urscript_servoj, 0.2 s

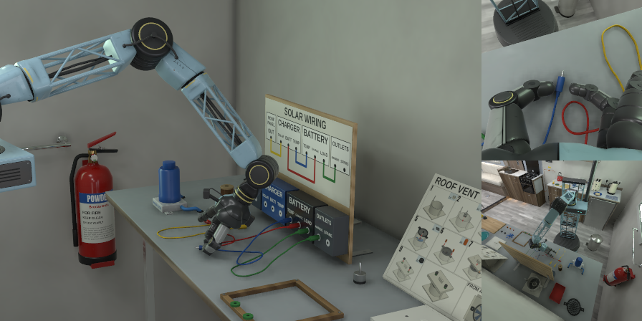R joints 2 71 -30 84 -135 -74 74, 644 -155 14, -39 43 -81, 61 78 12, 24, tips 0 -25 158, 30 123 158, 0 23 160, -30 125 157. Torso joints 661. Camera -490 -1793 780, 59 77 -25, 79 -61 0
servoj([0.0333, 1.2377, -0.5259, 1.4586, -2.3626, -1.2991, 1.2926])
rq_move(214)
set_thumb([0.000, -0.025, 0.158])
set_index([0.030, 0.123, 0.158])
set_middle([0.000, 0.023, 0.160])
set_ring([-0.030, 0.125, 0.157])
set_torso([0.661])

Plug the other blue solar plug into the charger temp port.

servoj([0.0316, 1.2412, -0.5242, 1.4600, -2.3592, -1.2945, 1.2908])
set_index([0.030, 0.125, 0.157])
